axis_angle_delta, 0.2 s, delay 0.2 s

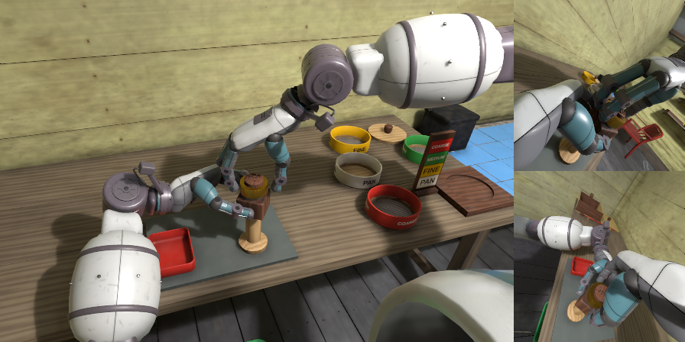R 621 310 190, 0 -1 -100, 13 99 -1, 64, tips 21 16 153, 30 100 155, 6 100 155. L 626 317 138, -31 -91 -26, -95 32 1, 52, tips 21 -22 153, 29 -94 155, 6 -95 155. Base. Camera 50 324 622, 82 -3 -58, -2 -100 1

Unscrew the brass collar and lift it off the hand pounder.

right position: 0.0 0.2 0.1; rotation: 0.02 -0.02 -1.00 30.2; thumb: 0.0 0.0 0.0; index: 0.0 0.0 0.0; middle: 0.0 0.0 0.0
left position: 0.0 0.0 0.0; rotation: -0.02 -0.95 -0.32 0.1; gripper: 3.7; thumb: 0.1 -3.2 -0.8; index: 0.1 2.1 -0.4; middle: 0.1 1.4 -0.4
base: 0.0 0.0 0.0
